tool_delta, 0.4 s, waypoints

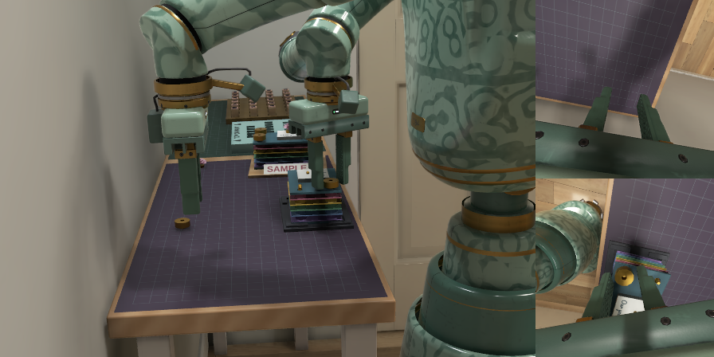R 78 333 1052, 0 100 1, -89 0 -46, 33. L -108 294 870, 0 100 1, 3 1 -100, 36. Base. Camera 406, -1 30 95, 100 5 0

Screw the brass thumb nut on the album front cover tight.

R500501500500500488471 L500500500500500501500 B500500500
